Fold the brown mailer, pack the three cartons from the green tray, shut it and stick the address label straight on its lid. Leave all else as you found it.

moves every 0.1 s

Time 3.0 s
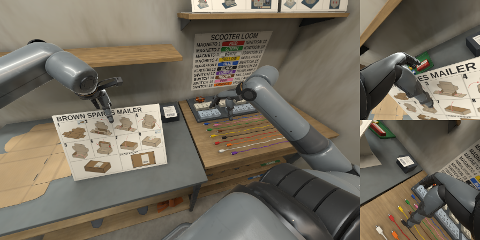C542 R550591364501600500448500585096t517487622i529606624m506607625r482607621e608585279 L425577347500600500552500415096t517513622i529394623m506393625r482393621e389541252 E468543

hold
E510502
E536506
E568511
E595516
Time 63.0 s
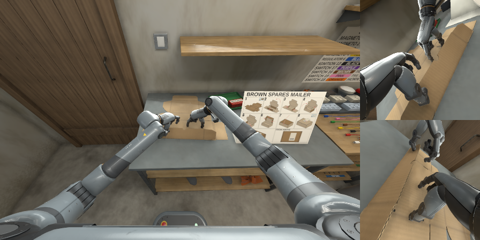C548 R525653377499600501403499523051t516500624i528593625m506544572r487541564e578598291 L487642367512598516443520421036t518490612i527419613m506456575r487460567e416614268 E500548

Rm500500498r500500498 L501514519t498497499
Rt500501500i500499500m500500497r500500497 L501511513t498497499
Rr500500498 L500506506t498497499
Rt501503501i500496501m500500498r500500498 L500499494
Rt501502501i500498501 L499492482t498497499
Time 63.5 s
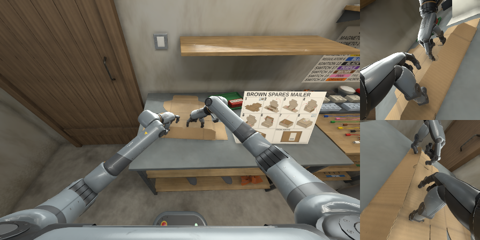C548 R525653376499600501403499523051t516500624i528593625m506544568r487541561e578598291 L487642367512598517443521421034t517488611i527419613m506456575r487460567e417613269 E500548

Rt501501500i500499500 L496492472
Rt501502500i500497500 L491496468
Rt501507501i500493501 L484503471
Rt501506501m500501498r500501498 L479509476t500501500
Rt501504501i500495501m500500497 L479510485t501502501
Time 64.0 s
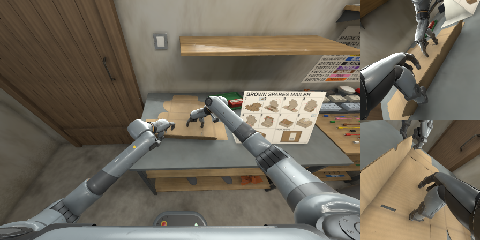C548 R525653376499600501403499523051t516501624i528593626m506544567r487542559e578598291 L479641352512598517443521421033t516487611i527419613m506456575r487460567e409615255 E500548

Rt501505501i500494501m500500498r500501498 L481508493
Rt501507501i500492501m500501498 L483507497
Rt501509501i499490501r500501499 L483507498
Rt501512501i499487501 L489505499
Rt501514501i499486501m500500499
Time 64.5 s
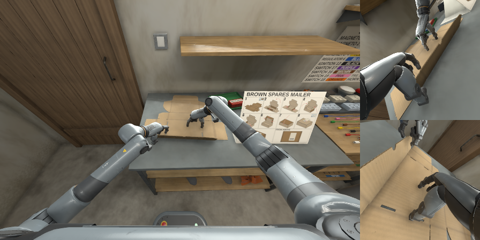C548 R525653377499600501403498523051t516501624i528593626m506545564r486543557e578598291 L471643349512598517443521421035t517489611i527419613m506456575r487460567e403612249 E500548

Rr500500499
Rt501515500i499485500
Rt501516500i499484500
hold
R503519499t501512501i499489501 L499502507
R503522499t501508501i499493501 L497501514500501500500
R503524499t501505501i500496501 L495501520500502500500
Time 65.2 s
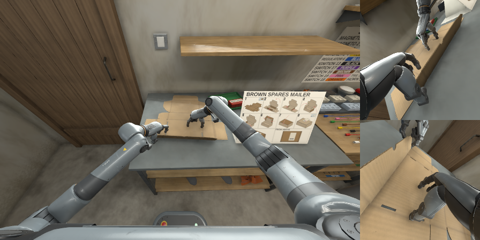C547 R525653377498600501403498523050t516501624i528591626m506545564r486543556e578598292 L471643352512598517442521421035t517489611i527419613m506456575r487460567e402612251 E500548

R503525499t501503500i500498500 L495501523500503500500
Rt501504501i500497500m500500501r500500501 L497502526
Rt501505501i500496500 L500503529499501500500
Rt501503501i500498501 L506504532
Rt501502500i500501500r500499501 L511506532
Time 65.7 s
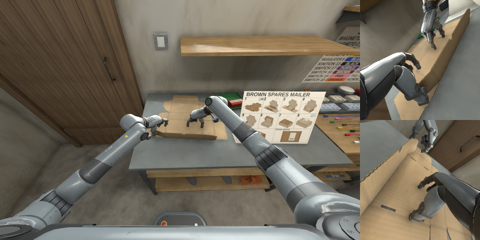C547 R525653377498600501403498522051t516500624i528590626m506545564r486543557e578598292 L470643364513598517440521423035t517489612i527419613m506456575r487460567e404609263 E500548

Rt501501500m500499502r500499502 L517509530500498500500
Rt501504500i500498500 L522510526502494499500t500499500
Rt501503501i500499501 L526510521504488498500
Rt501502500i500501500 L529509514506482497500
Rt500501500i500502500m500500501r500500501 L529507505507479496500
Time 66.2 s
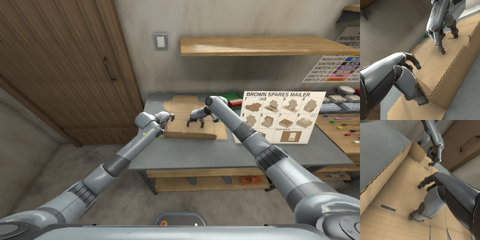C547 R525653377498600501403498522050t516500624i528591626m506544566r487542559e578598292 L481646375513596524454527415035t517488612i527419613m506456575r487460567e420615268 E500548

Ri500501500m500500502r500499502 L526506497507480497500
Rt500500501i500502500m500500502 L521505493505485499500t501500500e530514480
Rt500499501m500500502r500499502 L517505490502491500500e512506487
Ri500503500m500500502r500500502 L511505492500495500500e506503491
Ri500502500m500500502 L506504497
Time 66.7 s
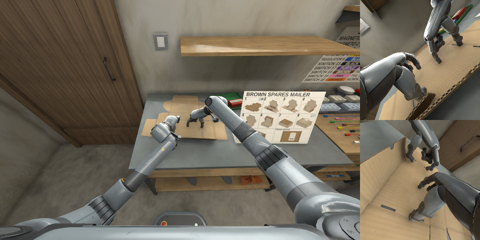C547 R525653377498600501403498522050t516500625i528591626m506544569r487541562e577598292 L491647370509594533475534409034t517488612i527419613m506456575r487460567e434622259 E500548

Rt501503500i500499500m500500501
Rt501508500i500494500m500500498r500500498
Rt501510501i500492501m500500497r500500497 L495500508499503500500e496499503
Rt501507501i500495501m500500497 L485493515498508501500e484494512
Rt501504501i500497501m500500497r500501497 L476486517496513501500t500501500e465486522
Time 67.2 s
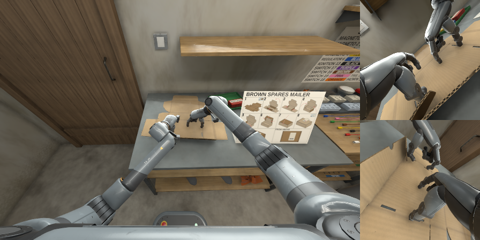C547 R525653377498600501403498522050t516501624i528591626m506544567r487541560e577598292 L489645372510594532471534411034t518488612i527419613m506456575r487460567e431621260 E500548

Rt501503500i500498500 L471483510493519502500
Rt501504500 L469483500492522504500
Ri500497500m500501499 L469482492493520504500
Rt501503501i500499501 L475485498494516503500
Rt500502501i500500501m500500501 L483493519497512501500
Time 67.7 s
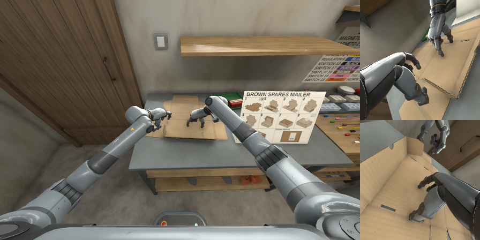C547 R525653377498600501403498522051t516500624i528591625m506545565r487542558e578598292 L474635370513598518440522423035t517489612i527419613m506456575r487460567e406607270 E500548

Rt501500500i500502500m500499502r500500502 L489501540499509499500
Rt501501500i500501500m500499503r500499503 L490509551499507499500
Rt501505500i500497500r500499502 L490514553500506499500
Rt501504501m500501499r500500499 L490517551500505499500
Rt501502501i500499500 L492519547500505500500
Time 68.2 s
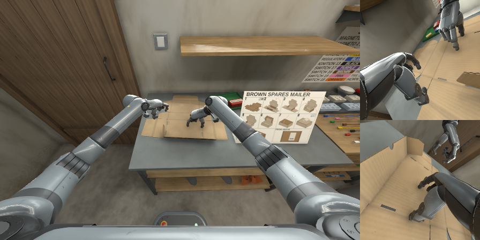C547 R525653377498600501402498522051t516500624i528591625m506544567r487541560e578598292 L468637393517597516431523432035t517489612i527419613m506456575r487460567e412597288 E500548

Rt500501500i500501500m500500499r500500499 L493520540500504500500
Rt501500500i500502500m500499502r500500501 L495521531500504500500
Ri500503500m500499503r500500502 L497522522500504500500
Rt500499500m500500503r500499503 L498519515501503500500
Ri500503500m500500503r500499503 L500512508500502500500
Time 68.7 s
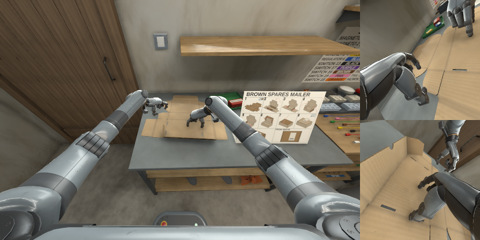C547 R525653377498600501402498522050t516500624i528591625m506544569r487541561e577597292 L465646407519597516426525438035t517489612i527419613m506456575r487460567e426589301 E500548

Rt500498500i500504500r500499503 L500506505
Rm500500502
Rm500500502r500500502
L500507504
L498514505
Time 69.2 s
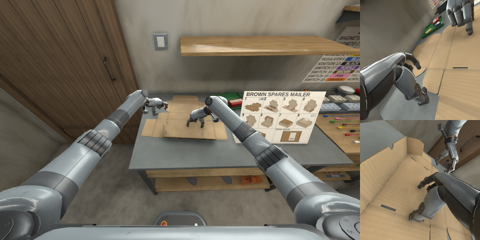C547 R525653377498600501402498522050t516500624i528591626m506544572r487540565e577598292 L465647407519597516425524438035t517489612i527419613m506456575r487460567e427588302 E500548

Rm500500501 L498517505
L499516505
L502513504
L506508503
L509505503
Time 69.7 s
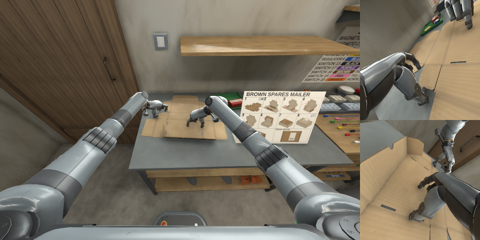C547 R525653377498600501403498522050t516500624i528591626m506544573r487540565e577598292 L465652407519597516425524438035t517489611i527419613m506456575r487460567e431587304 E500548

L510505503
Ri500503500m500500499 L510504503t501499500
Rt500499500r500500499 L508500503500500499500t502498500
Rt501500500 L508499504501501498500t504497500
R504525499t500501501i500503500m500500498 L507500504
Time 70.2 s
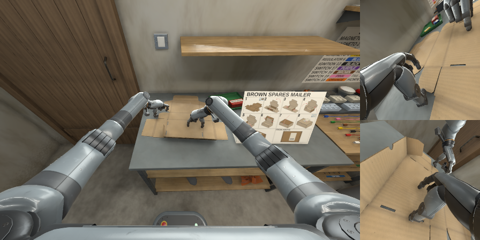C547 R526653377498600501403497522051t516499624i527590626m506544572r487540564e578598292 L467651407519597517425525439037t514491612i527419613m506456575r487460567e431588303 E500548

Ri500502500r500500498 L507501504t505496499
Rt500502501m500500498 Lt506495498
Rt501505500i500498500m500500498r500501498
Rt501510500i500493500m500500497r500501498 L508503504t507494498
Rt501514501i500489501m500500497r500500497 L509502504500499498500
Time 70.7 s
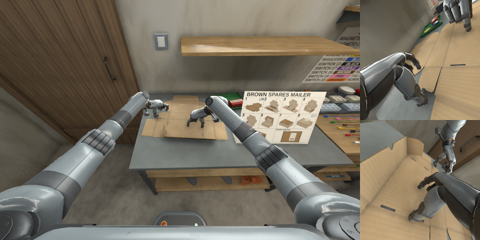C547 R526653377498600501403498522051t516500624i527590626m506544569r487541561e578598292 L466650407519597517425525439036t515490612i527419613m506456575r487460567e430588302 E500548

Rt501512501i500492501m500500497r500500497 L510500504501499497500t507494498
Rt501508501i500496501m500500497 L510497503503500494500t508494497
Rt500506501i500498500r500501498 L510494502505500492500
Rm500501498 L511491502506499490500t509494497
Rt500506501r500501499 L513488502506499489500
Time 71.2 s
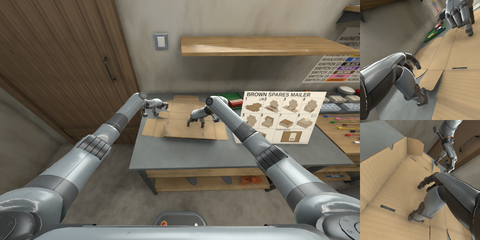C547 R526653377498600501403497523051t517499624i527589626m506544565r487542558e578598292 L467646407528593524428537442034t516488611i527419613m506456575r487460567e426592299 E500548

Rt500505500i500499500 L514487502504500493500
R503525498t500503500i500501500m500500501r500500501 L516487502t507497500
Rt500502500i500502500m500500502r500499502 L520489502499499498500
Rt500501500i500503500m500499504r500499503 L522491502499499499500t505499501
Rt500500501m500499504r500499503 L524493502499499501500t502501502
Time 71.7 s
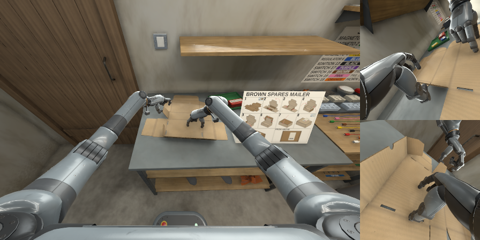C547 R525653377498600501403498523051t517500624i528591625m506544566r487541559e578598292 L474637406533590528430543443031t523484609i527419613m506456575r487460567e423594296 E500548

R502525498t500499500i500503500m500499504r500499503 L525494503497499502500t500502502
Rt500498500m500500503r500500503 L525501503496500504500t499502502
Ri500504500m500500503 L526509504495500506500t498502501
R502525498499499499500r500500502 L525515504495500506500t497501501
Rm500500502 L526517503495500505500t496501500
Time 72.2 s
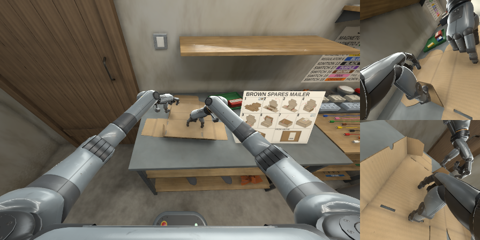C547 R525653377498600502403497522051t517499624i527590626m506543572r487541563e577598292 L487637406526594522427534440034t521488612i527419613m506456575r487460567e430593300 E500548

L524520503495500505500
R503525498r500500501 L521521503496500505500t497500500
Rt500499500 L516520504497500504500t498500500
L512519504498500503500
R503525498i501506499m500500501 L510519504498500502500
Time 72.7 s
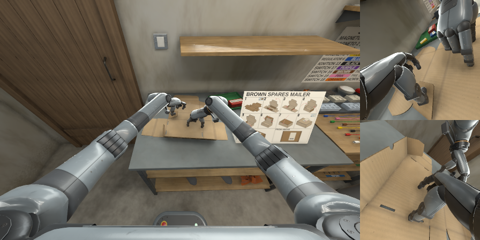C547 R525653377498600502403497522051t517499624i527590626m506544573r487541565e577598292 L497646405519597516425525439035t516489612i527419613m506456575r487460567e441590303 E500548

L508518503498500502500
L504512503
L501506504t501500500
Rr500500501
L499502504
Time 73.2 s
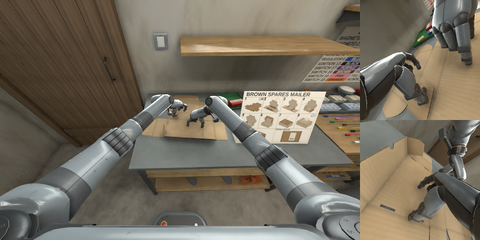C547 R525653377498600502403498522051t517499624i528590625m506544574r487541565e577598292 L499649405517597515425522438034t517488612i527419613m506456575r487460567e445589304 E500548

L494492505500500499500
L486480505e475502497
L480475504500500499500e469500496
L477476502500500499500
L476477502
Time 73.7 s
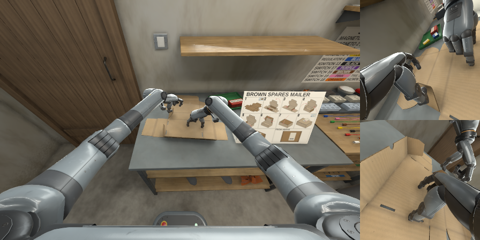C547 R525653377498600502402498522051t517499624i528590625m506544574r487541566e577597292 L490636405518597516425524439035t517488612i527419613m506456575r487460567e433589302 E500548

L472479500499499499500
L464487494500494500500
L455498487500489500500
L450508480500487500500
L450515477500487500500
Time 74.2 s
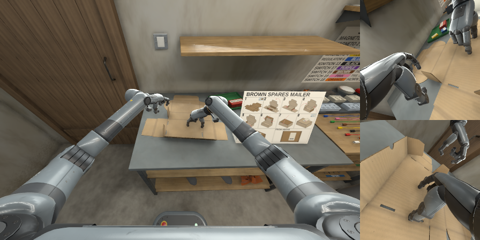C547 R525653377498600502402498522051t517499624i528590625m506544574r487541566e577597292 L467632396515597520436525428035t517488612i527419613m506456575r487460567e413595291 E500548

L452524477500488500500
L455529480499489500500
L460530487498491500500
L466528493498494499500
L471523496498497500500
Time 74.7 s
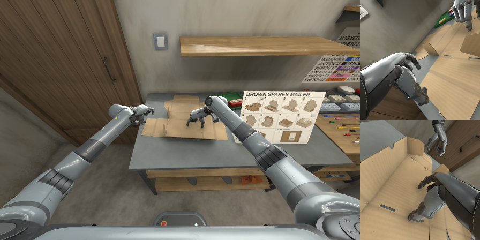C547 R525653377498600502403498522051t517499624i528590625m506544574r487541566e577597292 L445644386513597521448525418035t517488612i527419613m506456575r487460567e401601274 E500548

L477517498499498500500
L488510501
hold
hold
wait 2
L501504504
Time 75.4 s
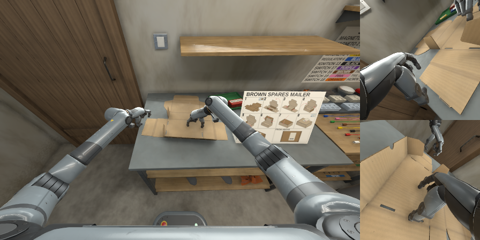C547 R525653377498600502402498522051t517499624i528590625m506544574r487541566e577597292 L440647385513597521449525417035t517488612i527419613m506456575r487460567e399601271 E500548

L502505505
hold
hold
L500504504
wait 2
L502508505499501500500
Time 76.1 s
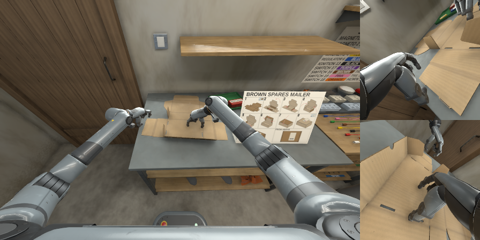C547 R525653377498600502403498522051t517499624i528590625m506544574r487541566e577597292 L441647386513597521449525417035t517488612i527419613m506456575r487460567e400601271 E500548

L503514507499502500500
L503516507
L502514505
L504510503
L506506503
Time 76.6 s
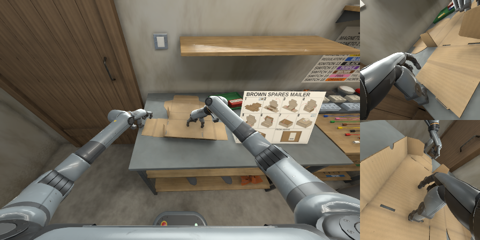C547 R525653377498600502403498522051t517499624i528590625m506544574r487541566e577597292 L442652387513597521448525418034t517488611i527419613m506456575r487460567e402602273 E500548

L508506503
L509506503
L508503503500500499500
L506499503501500499500t504500500
L505499503
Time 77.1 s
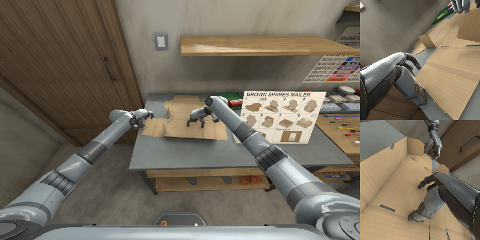C547 R526653377498600502403498522051t517499624i527590625m506544574r487541566e578598292 L444651387513597522448525419036t513489612i527419613m506456575r487460567e402602273 E500548

R503525497 L506500503t506499500
Lt507499500
Lt507498500
Lt508498499
L506502503500499498500t509497499
L506501503501499498500
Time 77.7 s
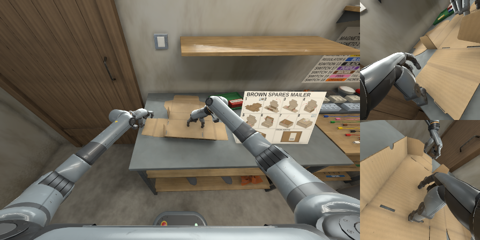C547 R526653377498600502403498522051t517499624i527590625m506544574r487541566e578598292 L444650387514596523448527419036t514490612i527419613m506456575r487460567e402602272 E500548

L507497502503500496500t509497499
L508493502506500495500t509497499
R503525498 L508490501509499493500t510497499
L509489501510499492500
L509493502507499494500t510496498
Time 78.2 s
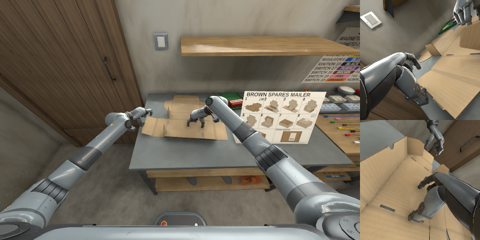C547 R526653377498600502403498522051t517499624i527590625m506544574r487541566e578598292 L445644386522591536450542424035t517489612i527419613m506456575r487460567e400603268 E500548

hold
L508504503500499498500
hold
Lt507498500
L508505503t503499500i500503497
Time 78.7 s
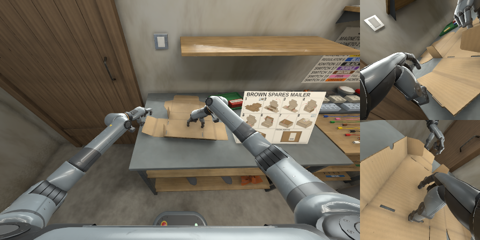C547 R526653377498600502403498522051t517499624i527590625m506544574r487541566e578598292 L445643386523590537451544425034t518488610i527419613m506456575r487460567e399604266 E500548

L508502503t501497500i500503500m500500499r500500499
L508499502t500493499i499506499m500500497r500500497
L509496501t501488498i499510499
L511494501i499509498m500500497r500500497
L514493502498499500500t504485498i500509498m500500497r500500497
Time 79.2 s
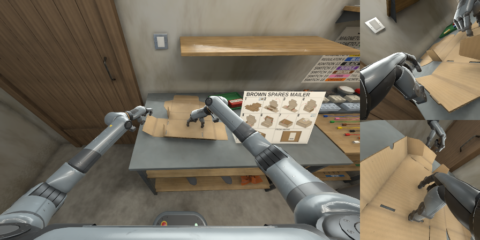C547 R526653378498600502403498522051t517499624i528590625m506544574r487541566e578598292 L447639385523590537451543424022t514482609i526431610m506456571r487460563e399604265 E500548

L519495502496501502500t504491500i500502500m500500497r500500497
L524502502494506503500t503492500i500502500m500500497r500500497
L526508500492511505500t502505499i500502498m500500505r500500505
L525508499492515509500t501503498i499506497m500500505r500500505
L524504498493517513500t501499498i499508497m500500502r500499501
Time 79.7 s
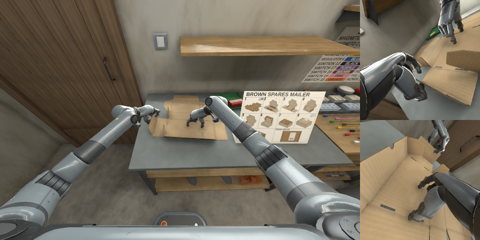C547 R525653377498600502402498522051t517499624i528591625m506544574r487541566e578598292 L458639382517596523434529431015t517478607i525437608m506456572r487460565e400601273 E500548

R503525498 L521505498495518516500t501491497i499510496m500500497r500500497
L518507498496518518500t502491498m500500497r500500497
L511508499497519519500t503491497i500506497m500500497r500500497
L504508499499520519500t502496499i500501500m500500497r500500497
L501507500502521518500t502496499i500501500m500500497r500500497
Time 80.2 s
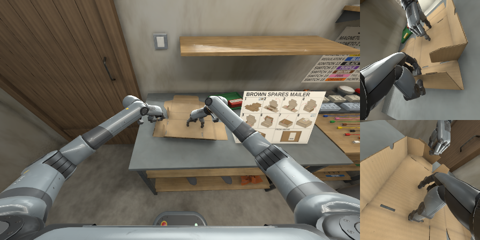C547 R525653377498600502402498522051t517499624i528590625m506544574r487541566e577597292 L463642379490598519409499459002t517470605i525446604m506456567r487460560e403593285 E500548

L500506500504521517500t501499500i500499501m500500497r500499497
L499504501505519515500t501498499i500501499m500500497
L498504501505517513500t501500499i500499500m500500497r500499498
L498504502504514512500t501499499i500501499m500499498r500499498
L498504503503511510500t501498499i500502499r500499499
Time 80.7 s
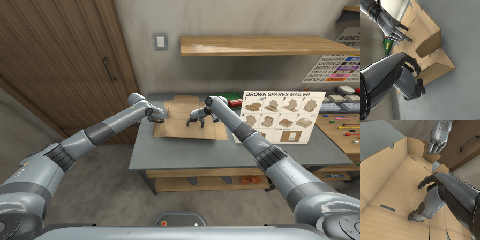C547 R525653377498600502402498522051t517499624i528590625m506544574r487541566e577597292 L461642378474590534404477488001t518468605i525447604m506455563r487458556e403588289 E500548

L499503503503507508500t501492498i499510497r500499500
L500504503503504506500t501490497i499510498
L501503504501502504500t501489497i499509498
L500502504500501502500t501487496i499509497
L500500505501500501500t502486494i499510495
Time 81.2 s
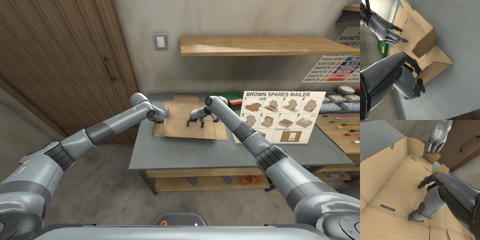C547 R525653377498600502403498522051t517499624i528590625m506544574r487541566e577597292 L461641378469587539405470492000t518466607i524451606m506455563r486457556e403587290 E500548

L501497505501500501500t502485493i499511494
L504491505501501503500
L509486505502501505500
L516484504502501509500
L524483504501501511500
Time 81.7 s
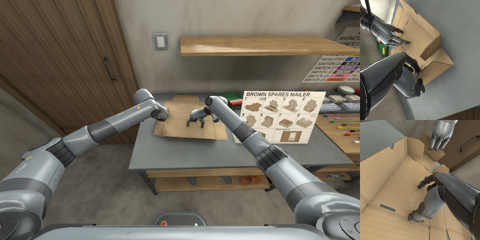C547 R525653377498600502403498522051t517499624i528590625m506544574r487541566e577598292 L466634378462582542408461493000t517466607i524451607m506455563r486457556e404585292 E500548

L531486503501501512500
L535490503501501512500
L538496502501502513500
L538502502502502512500i499512492
L534507503501501510500
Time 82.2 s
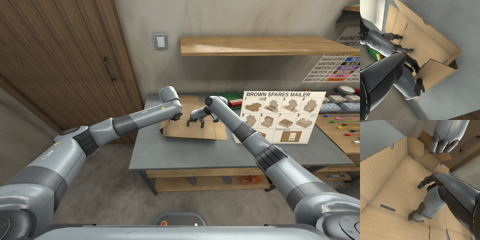C547 R525653378498600502403498522051t517499624i528590625m506544574r487541566e577598292 L483630376446571546419442493000t517465607i524451608m506455563r486457556e419583302 E500548

L526508503500501507500t502490495i499509494
L511505505500500500500t501497499i500503498
L497501506499500494500t500499500i500500499
L487497507498499491500t500501500i500499500
R503522498 L485493507497498490500t500499500
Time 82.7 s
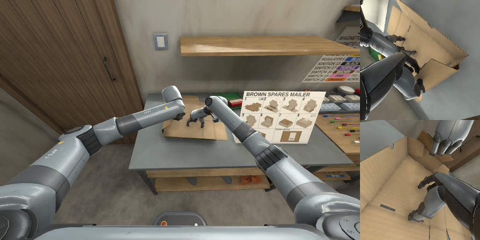C547 R525653377498600502403498522051t517499624i528590625m506544574r487541566e577598292 L485629376449573545416446493000t517467607i524450608m506455563r486457556e422583303 E500548

R503511497 L488490506495497489500t500501500
R503498497 L493487505493497488500t500503500i500497500
R502481498 L500483504492496487500t500509500i501486500m500501504r500501503
R504465496501502501500t501500500i500498501 L507484501491495486500t500503500i501493500m500501505r500501505
R513462483504512503500t500512501i499487501m500500498r500500498 L512499499490495486500t500506501i501492501m500501507r500502506
